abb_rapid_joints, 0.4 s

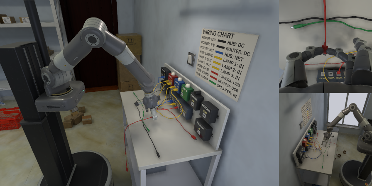R joints 29 48 36 107 -60 34 -64, 641 9 48, 20 4 -98, -10 99 2, 8, tips 0 -18 159, 30 94 176, 0 13 159, -30 95 176. Torso joints 780. Camera 507 -860 671, 4 89 -45, 100 -4 -1
MoveAbsJ [28.9,47.7,36.2,107.1,-60.4,33.7,-64.0], vmax, fine, tool0;
g_MoveTo 7.6;
Set_thumb [0.0,-18.2,158.5];
Set_index [30.3,94.3,176.5];
Set_middle [0.0,12.7,158.6];
Set_ring [-30.3,94.9,176.5];
Set_torso [779.6];

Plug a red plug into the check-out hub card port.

MoveAbsJ [24.7,52.3,31.8,104.7,-64.6,30.6,-56.4], vmax, fine, tool0;
g_MoveTo 0.0;
Set_thumb [0.0,-2.7,147.0];
Set_index [30.3,94.0,176.6];
Set_middle [0.0,-7.4,147.1];
Set_ring [-30.3,94.8,176.5];
